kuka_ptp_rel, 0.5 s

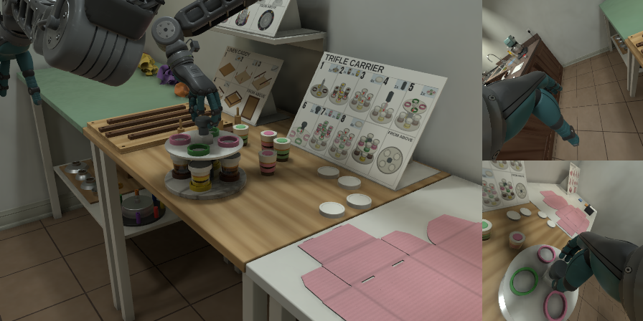R joints 50 32 -86 71 93 -85 -129, 397 -178 171, 0 1 -100, -97 26 0, 50, tips 15 14 125, 24 79 126, 6 80 126, -10 41 66. L joints 28 15 -32 82 8 -66 31, 632 148 282, 0 0 -100, -100 0 0, 96, tips 15 12 123, 21 -106 124, 4 -106 125, -13 -107 122. Torso joints 769. Base. Camera -246 750 551, 46 -79 -40, -87 -50 -1

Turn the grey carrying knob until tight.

R: PTP_REL {A1 2.91, A2 -3.36, A3 -4.87, A4 -0.62, A5 -3.78, A6 -4.51, A7 -9.69}
R: GRIP(50.3)
L: PTP_REL {A1 0.05, A2 0.05, A3 0.04, A4 0.20, A5 0.06, A6 -0.22, A7 -0.04}
SET_torso({t1 -1.5})
